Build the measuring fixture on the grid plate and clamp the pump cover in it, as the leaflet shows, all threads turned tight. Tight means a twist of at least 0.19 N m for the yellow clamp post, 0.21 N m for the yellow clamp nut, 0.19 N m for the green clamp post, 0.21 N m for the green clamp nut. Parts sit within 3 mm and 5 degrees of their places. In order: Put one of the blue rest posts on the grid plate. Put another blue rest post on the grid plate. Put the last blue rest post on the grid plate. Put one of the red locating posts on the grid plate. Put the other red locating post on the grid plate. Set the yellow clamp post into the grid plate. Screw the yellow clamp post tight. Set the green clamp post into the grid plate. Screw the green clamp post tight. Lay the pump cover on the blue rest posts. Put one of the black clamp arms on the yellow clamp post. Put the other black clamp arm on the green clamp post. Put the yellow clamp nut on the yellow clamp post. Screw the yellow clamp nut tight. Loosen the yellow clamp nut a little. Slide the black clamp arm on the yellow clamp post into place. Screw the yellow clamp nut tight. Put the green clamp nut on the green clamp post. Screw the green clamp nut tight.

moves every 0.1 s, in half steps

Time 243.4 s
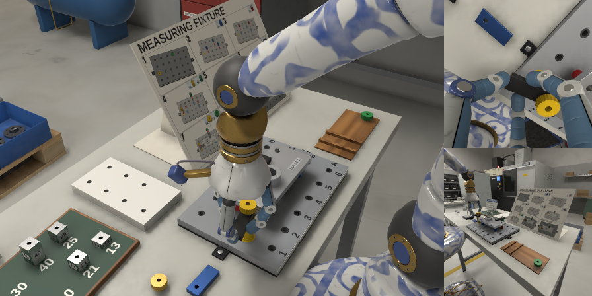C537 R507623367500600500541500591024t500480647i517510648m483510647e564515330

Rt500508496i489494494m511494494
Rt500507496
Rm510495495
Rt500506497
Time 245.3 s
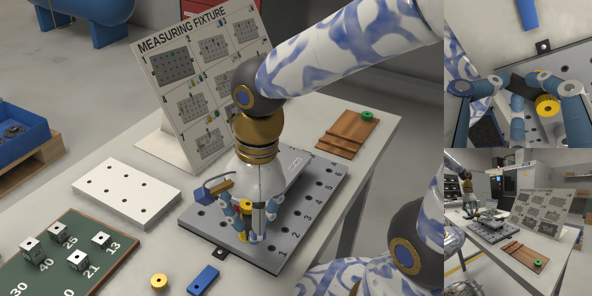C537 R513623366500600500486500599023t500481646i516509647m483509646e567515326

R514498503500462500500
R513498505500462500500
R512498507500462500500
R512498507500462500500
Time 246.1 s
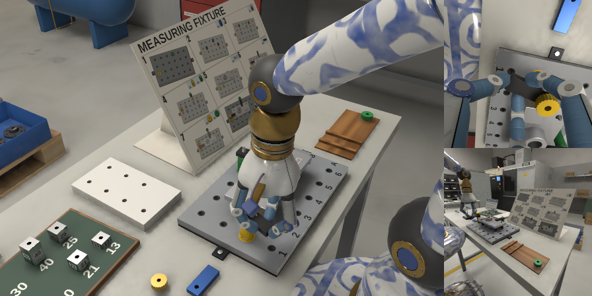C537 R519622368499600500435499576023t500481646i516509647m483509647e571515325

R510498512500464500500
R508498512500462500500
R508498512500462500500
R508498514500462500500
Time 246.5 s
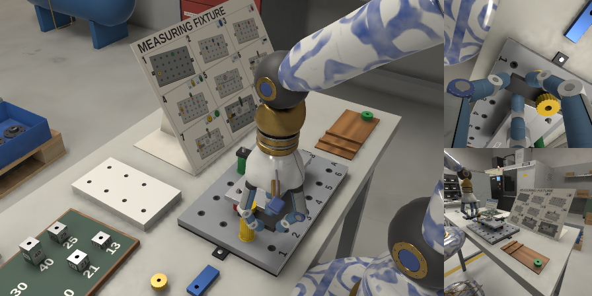C537 R521622371500600500416500555023t500481646i517509647m483509647e571515326

R506498513502462501500
R506498513502462501500
R505498515500462500500
R503498514500462500500t500506498i489497495m510496495
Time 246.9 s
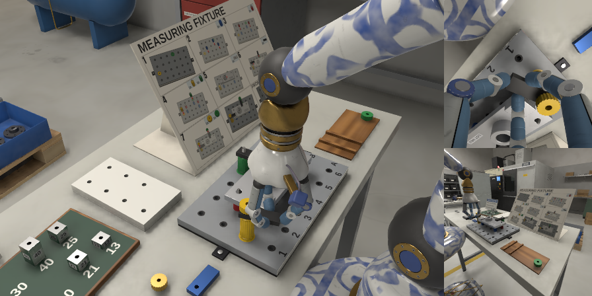C537 R522622374500600500404500529023t500481646i517509647m483509647e571515328

R503498514500462500500
R501498513502462501500
R501498515502464501500
R499498515500464500500
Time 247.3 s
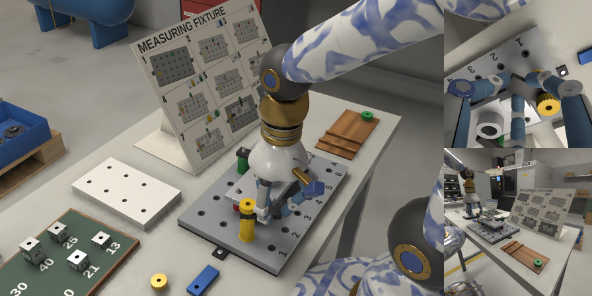C537 R523622376499600500400499502023t500481646i516510647m483510647e571515330

R499500515500464500500
R498498510500472500500
R500498506500482500500
hold
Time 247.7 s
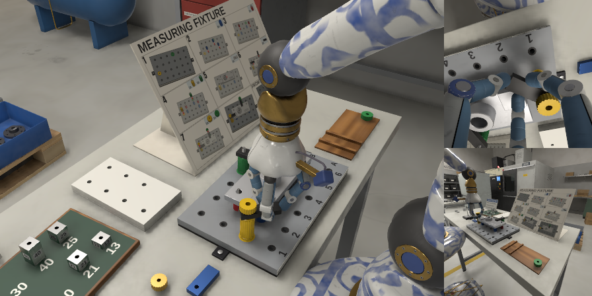C537 R522622378500600500402500482023t500481646i516510647m483510647e570515332

hold
R500498500502500501500
hold
R500498500500500500500
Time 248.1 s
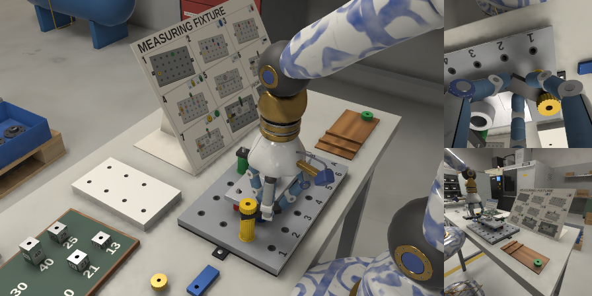C537 R522622379500600500402500480023t500481646i516510647m483510647e570515332

R499498502500498500500
R499498504500492500500
R498498506500484500500
R497498509500476500500t500505498i488496495m511495495
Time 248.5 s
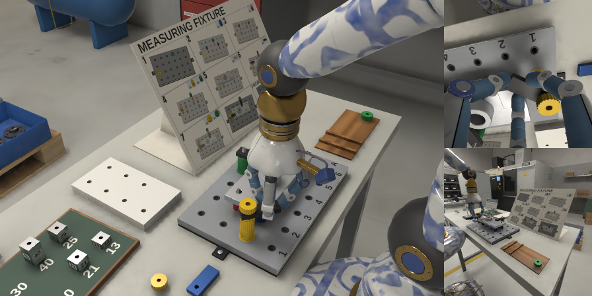C537 R522622379500600500403500474023t500481646i516510647m483510647e570515333

R496498511500472500500
R496498511500470500500
R494498511500470500500
R495498509500472500500
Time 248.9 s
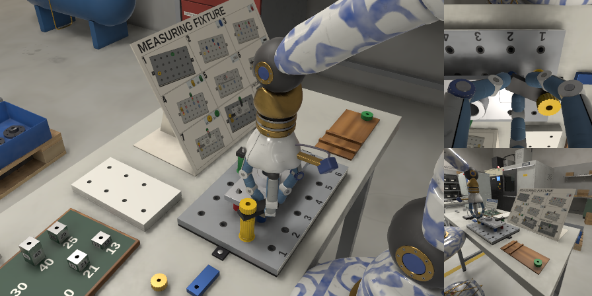C537 R521622382500600500411500454023t500481646i517510647m483510647e568514335

R495498509500472500500
R494498511499470502500
R492498510499470502500
R493498508502472501500
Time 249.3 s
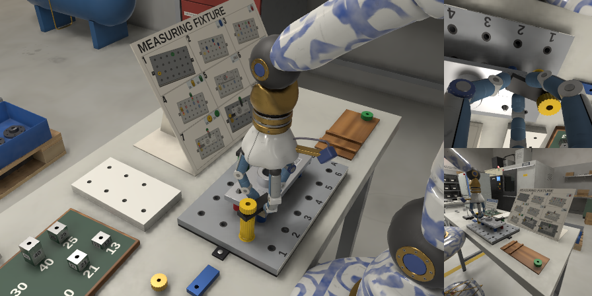C537 R520622384500600499423499436023t500481646i517510647m483510647e567514337

R493498508502472501500
R493498508500470500500
R491498507500472500500
R492498505500478500500
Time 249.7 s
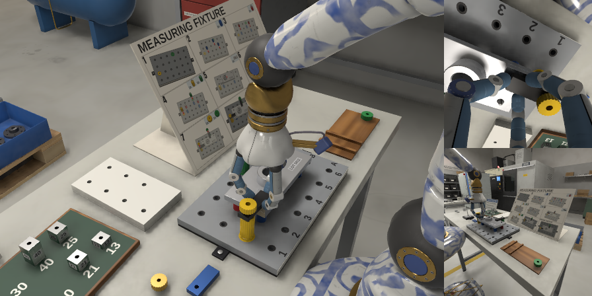C537 R518622385500600500439500421023t500481646i517510647m483510647e566514339

R495498502500484500500
R497500501
hold
hold
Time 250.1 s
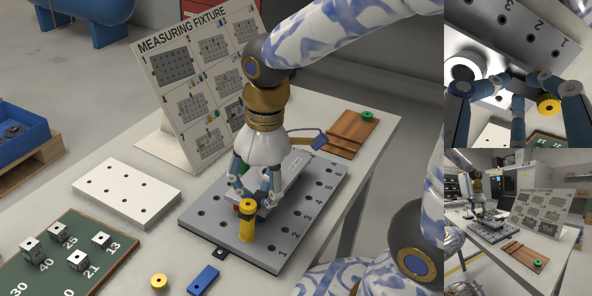C537 R517622386500600500445500417023t500481646i517510647m483510647e565514339

Rt500503499i491498496m508496496
Rt500501500i497499499m503498499
Rt500499500i501500500m499500500
Rt500499500i501501500m499501500
Rt500498500i501501500m498501500
Rt500498500i502502500m498501500
Rt500495500i505504500m495503500
Ri505503500
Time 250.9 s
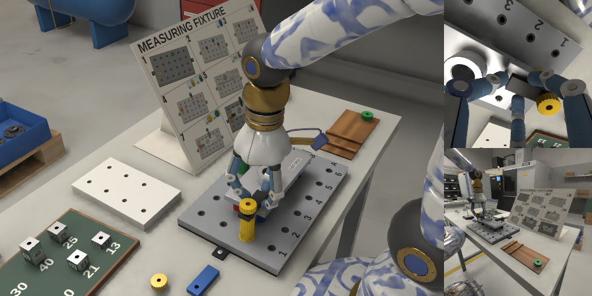C537 R517622386500600500444500417030t500477646i520512647m480512647e565514339

Rm497502500
Rt500498500i501500500
Rt500499500
R500498500
R500494500
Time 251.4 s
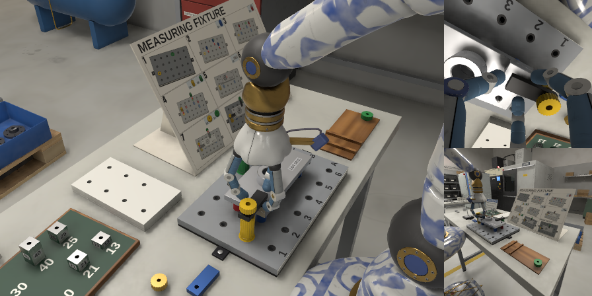C537 R517622386500600500444500417037t500474647i523513647m477513647e565514339

R500478500
R500460500500496500500
R497448497499478502500
R493448489499458502500
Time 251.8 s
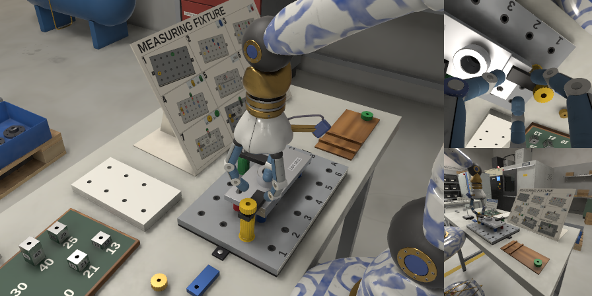C537 R517615385500600500450500413037t500474647i523513647m477514647e568514336

R488462481500444500500
R484478475500438500500
R479492469500434500500
R478504466500438500500
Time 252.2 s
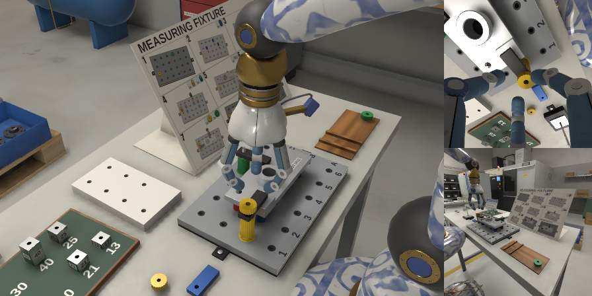C537 R514609380500600500492500400037t500474647i523513647m477514647e571515334

R484518473500454500500
R492526486500474500500
R498518495
hold
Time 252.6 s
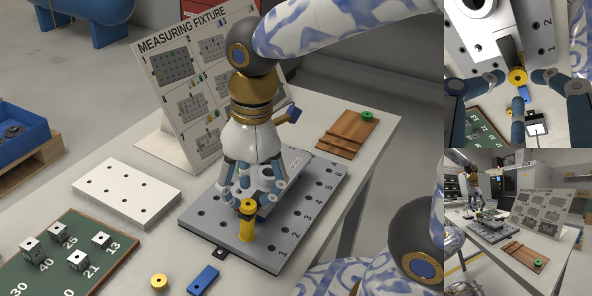C537 R512613376500600500515500401037t500474647i523513647m477514647e570515335

R500500500
hold
R500502500
R500512500
R499522502
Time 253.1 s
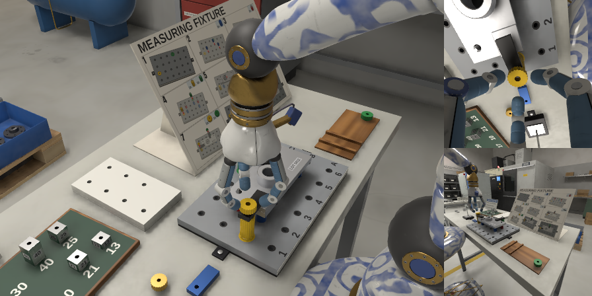C537 R512614376500600500515500401037t500474647i523513647m477514647e570514335

R499524502
R500518500
R500510500
hold
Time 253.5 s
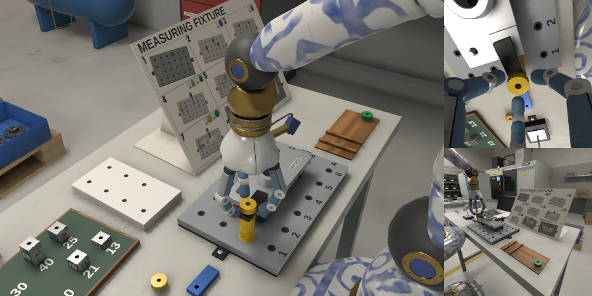C537 R512618376500600500515500401037t500474647i523513647m477514647e568514337

hold
hold
R500498500500502500500t500505500i495497500m505497500
R500500500500508500500
R500500500500520500500t500505500i495497500m505497500
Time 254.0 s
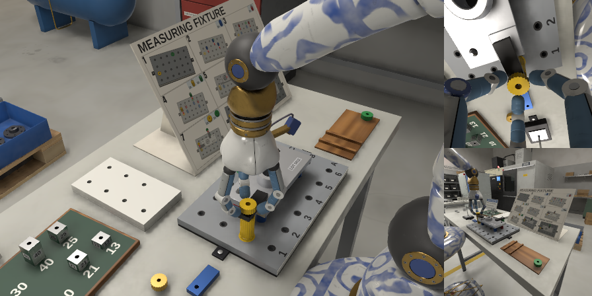C537 R512618376500600500513500401033t500476647i521512647m479512647e568514337

R500500500500534500500t500505500i495497499m505497499
R500498500500554500500t500505500i499499499m505497499
R500500500500574500500t500501500i497499499m502499499
R500500500500592500500t500508496i487494494m511493494
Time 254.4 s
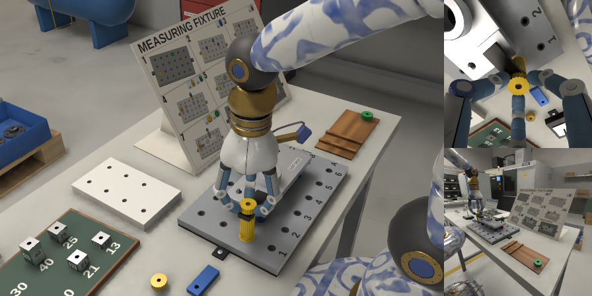C537 R512618377500600500482500402026t500480647i519510647m483511647e568514336

R500500500498604499500t500516491i477488487m520487487
R500500500498608499500t500521488i472485481m526484482
R498498499500610500500i473485482m525485483
R498498499500610500500i473486483
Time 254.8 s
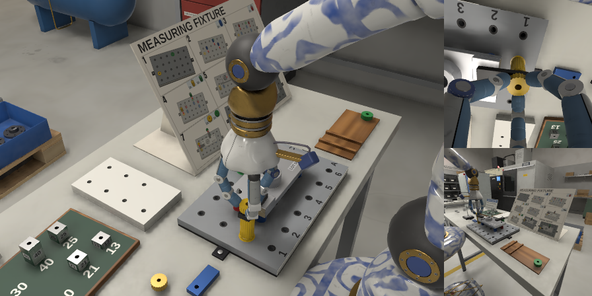C537 R512619377500600500420500440022t500481646i517509646m484510646e567514336

R500498500500606500500
R500498500498588499500
R498498499498566499500
R498498499500554500500t500515493i480490489m518488490
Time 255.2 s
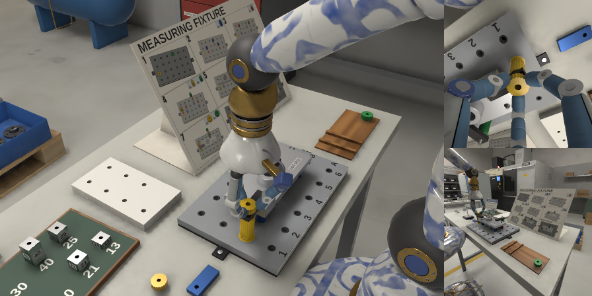C537 R512619377500600500400500506022t500481646i517509646m484510646e567514336

R498498499500552500500t500516492i478490487m519487488
R498498499500552500500t500519490i475489485m522486486
R498498499500552500500t500521489i473488483m524484484
R498498499500552500500e495500492
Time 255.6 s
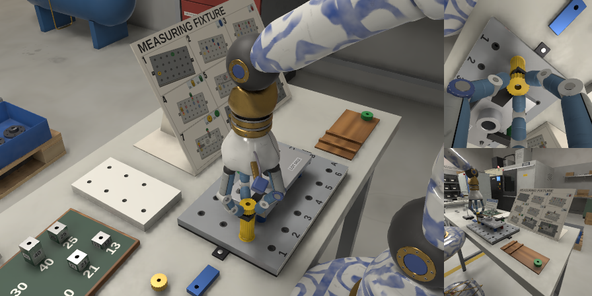C537 R512619377500600500410500543022t500481646i518508646m485510646e567514335

R498498499500552500500i472489483m523483484
R498498499500540500500m522482484
R498498499500526500500i471492484m521480484
R500498500500518500500i472494484m521478483
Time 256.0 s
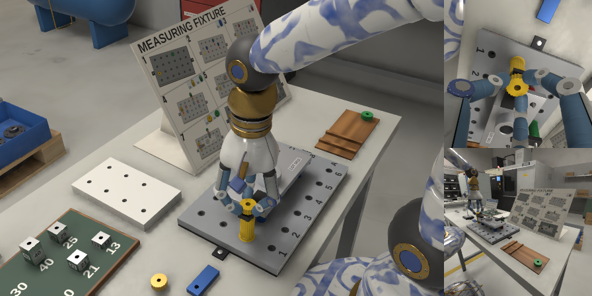C537 R512619376500600500429500570022t500481646i518504646m486513646e566514334

R500498500500518500500
R500498500500518500500i471496485m520476483
R500498500500518500500i471497485m519475483
R500498500500518500500i470498485m519474483
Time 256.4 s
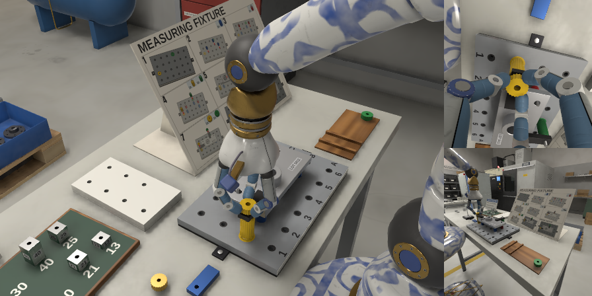C537 R512619376500600501438500578022t500481646i518504646m486514646e566514334

R500498500498518499500i470498484m518473483
R500498500498518499500
R500498500500520500500i473492484m521477483
R500498500500520500500
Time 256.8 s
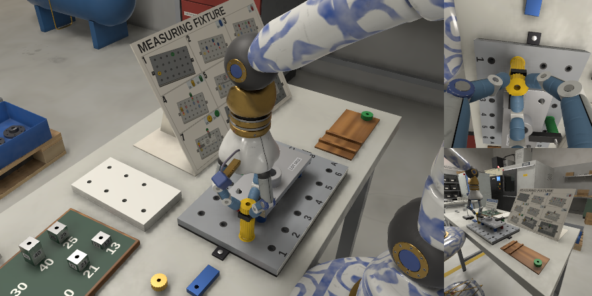C537 R512619377500600500447500585022t500481646i515510646m483508646e566514334

R500498500500518500500i474490484m523480483
R500500500500498500500
hold
hold
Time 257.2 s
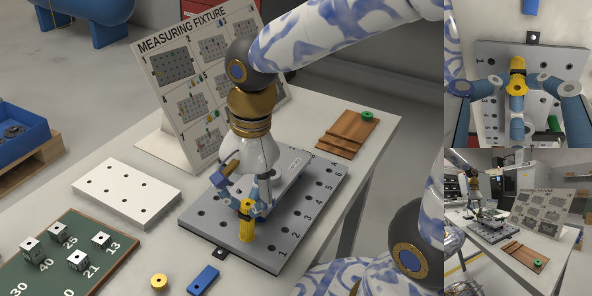C537 R512619377500600500450500587022t500481646i515510646m482508646e566514334

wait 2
Rt500517491i479491488m520485487
Rt500507497i492496496m508494496
Rt500499500i500501500m499500500
Rt500499500i501501500m499500500
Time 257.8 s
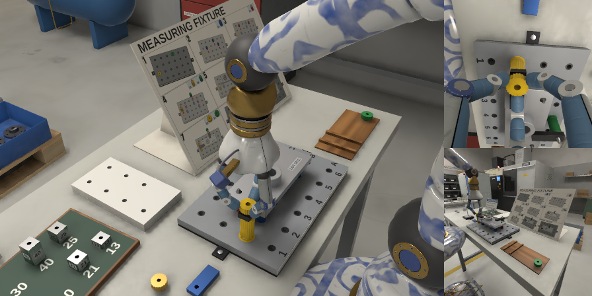C537 R512619377500600500450500587025t500479646i517510646m481510647e566514334

Rt500499500i501501500m498500500
Rt500498500i501501500m498500500
Rt500495500i504503500m496502500
Rt500495500i505503500m496503500
R500498500t500497500m498503500
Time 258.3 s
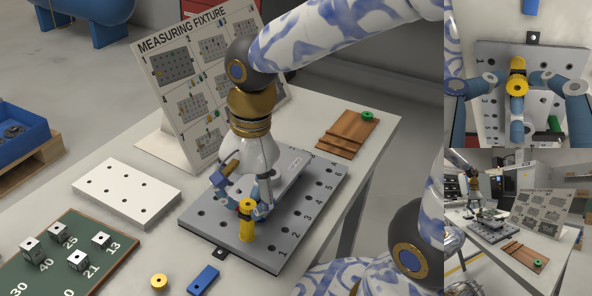C537 R512619376500600500450500587035t500474646i521513647m477512647e566514334

Ri503501500
hold
hold
R500496500
R501482503
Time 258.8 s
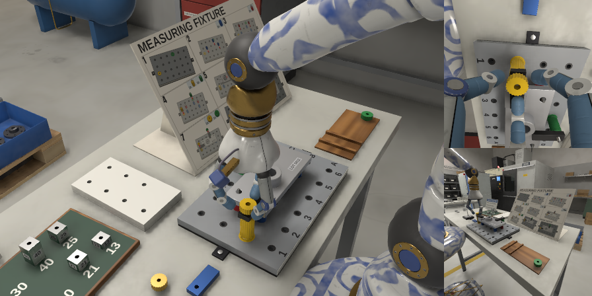C537 R512618377500600500450500587037t500473646i523514647m477513647e566514334

R506466507
R524464528
R544470555
R562480580
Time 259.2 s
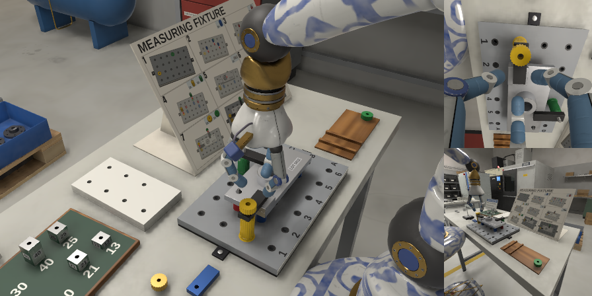C537 R518611384500600500450500587037t500473646i523514647m477513647e568515331

R574488593
R580494600
R582500601503498499500
R580502600
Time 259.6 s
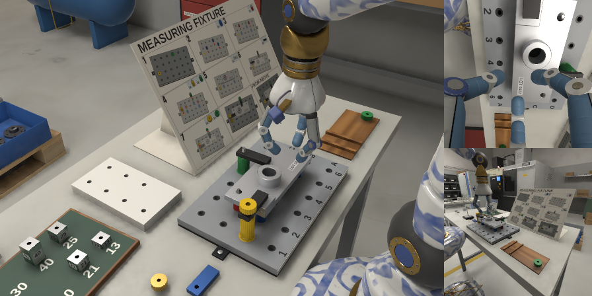C537 R535610405499600499450500586037t500473646i523514647m477513647e567514338

R582502601
R580502600
R580502600503498499500
R580502600
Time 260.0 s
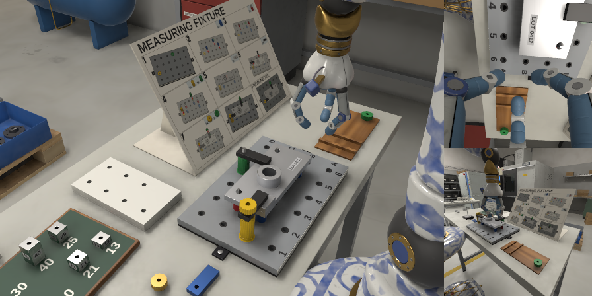C537 R551610426499600499449500586037t500473646i523514647m477513647e564515351

R580502600
R580502600501498498500
R582502603
R580502600
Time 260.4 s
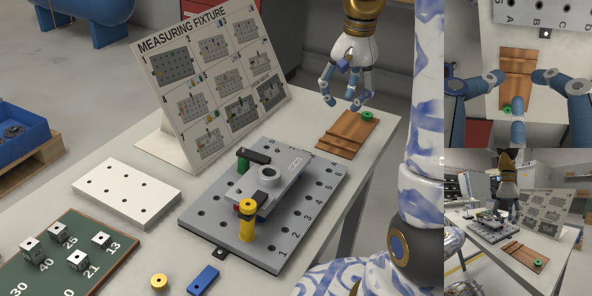C537 R567610444500600499448501586037t500473646i523514647m477513647e563520369

R579504599
R579510599503498499500
R577520597
R572540588
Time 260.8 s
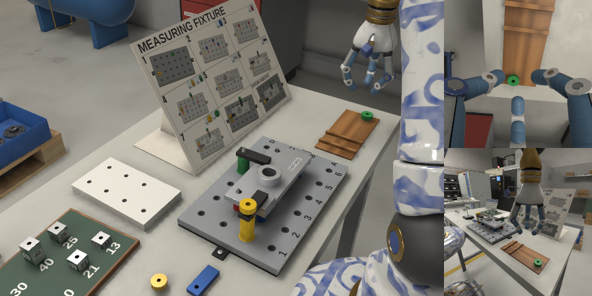C537 R583611465500600499448501585037t500473646i523514647m477513647e567531389

R559558577
R539562551
R517554523
R504532508
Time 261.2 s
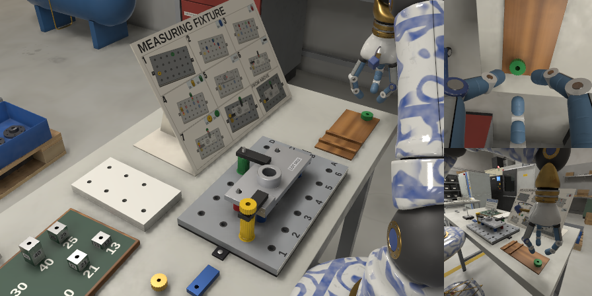C537 R592623476500600499448501585037t500473646i523514647m477513647e572542400

R499512502
hold
hold
R500514500500474500500
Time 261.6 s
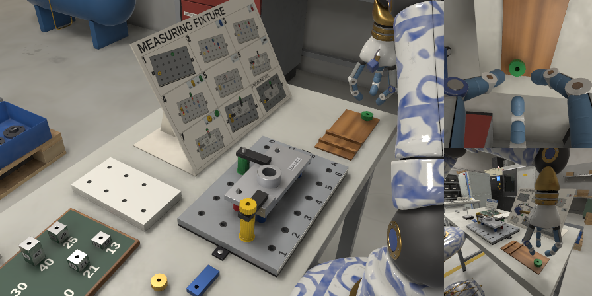C537 R592624476500600500446500584037t500473646i523514647m477513647e572542401

R500530500500450500500
R502546501502448501500
R503552499500460500500
R501546498500478500500
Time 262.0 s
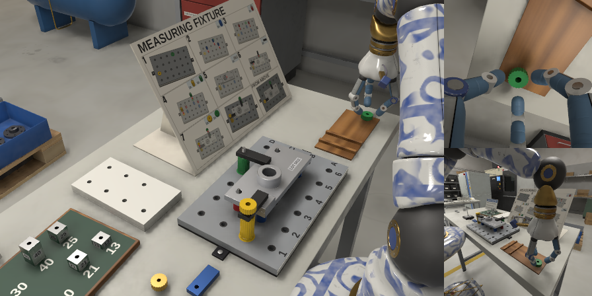C537 R593634476500600500421500562037t500473646i523514647m477513647e574544402

R498536499
R500520500
hold
hold
hold
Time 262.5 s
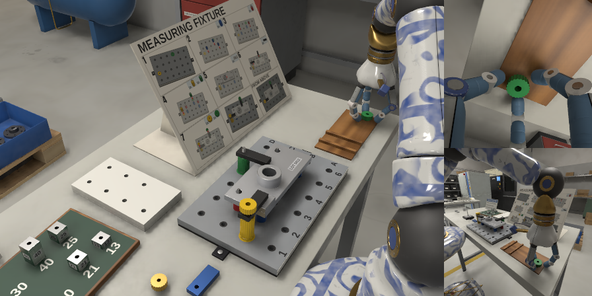C537 R593638476500600500421500561037t500473646i523514647m477513647e575546403

Rt500505500i496497500m505497500
hold
Rt500505500i496497500m505497500
Rt500505500i496497500m505497500
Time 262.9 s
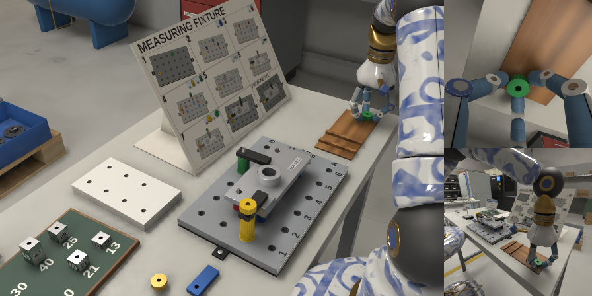C537 R593638476500600500421500561027t500478647i519511647m482510647e574546403

Rt500505500i496498500m505497500
Rt500501500i498499499m502499499
Rt500504498i493496497m507496496
Rt500508496i488493494m512493493
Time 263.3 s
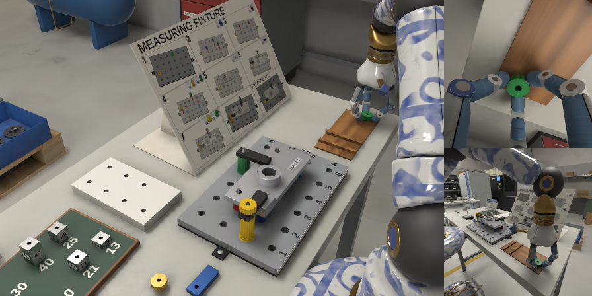C537 R593638476500600500421500561024t500480647i518510647m483509647e574546403

Rt500511495i486492493m514492492
hold
hold
hold
R500484500
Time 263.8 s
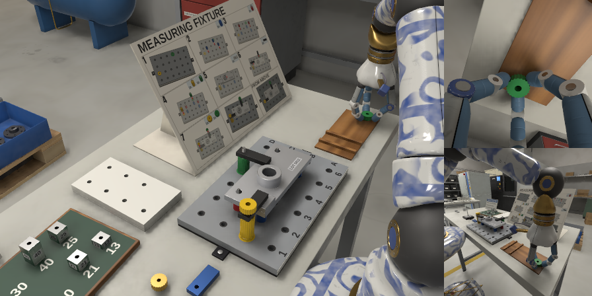C537 R593638476500600500421500561023t500480646i518510646m484509646e574546403

R498466499500498500500
R491440495500494500500
R481420489500486500500
R459412472500470500500
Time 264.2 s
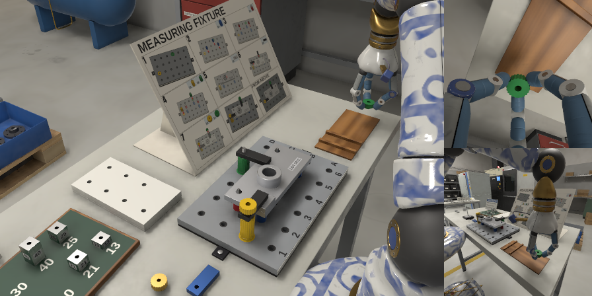C537 R591626475500600500418500557023t500480646i518510646m484509646e573541399

R439420458499454502500
R423442448499442502500
R416464444498438499500
R414482443498434499500
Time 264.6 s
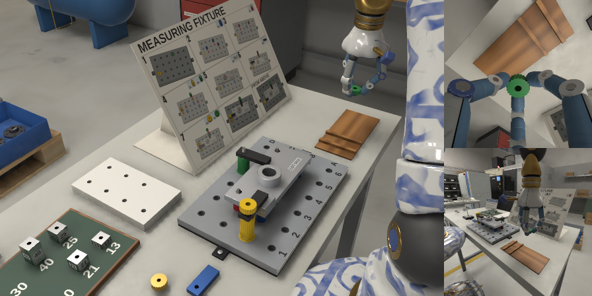C537 R576614465500600501402500521023t500480646i518510646m484509646e569530387

R416492444497434501500
R421498448499434502500
R425498449499434502500
R426498451499434502500
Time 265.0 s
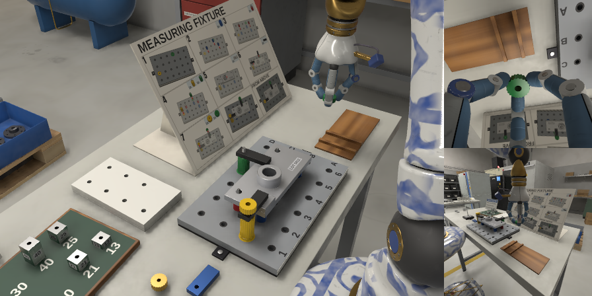C537 R559613453500600501404500472023t500480646i518510646m484509646e566524377

R426498451497436501500
R425500449498436499500
R425500449500436500500t500510495i487492493m512493494
R423498448499434502500
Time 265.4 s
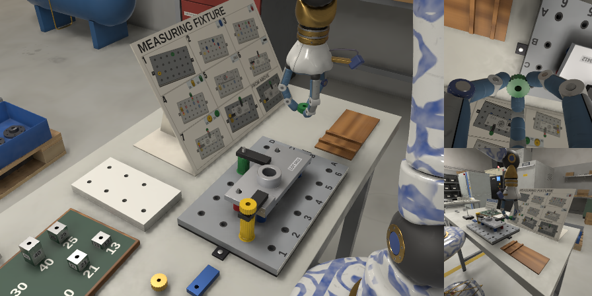C537 R545613444501600500424501435023t500480646i518510646m484509646e563521370

R420498445499434502500
R413500440499436502500
R410504439499438502500
R411508442499446502500
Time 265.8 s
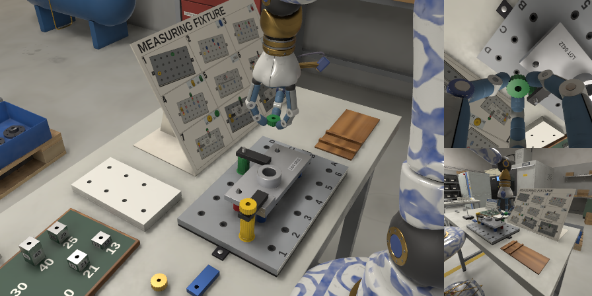C537 R525613430500600500468500405023t500480646i517510646m484509646e560519365

R420512445500454500500
R442518460500470500500
R468522477497484501500
R488514491
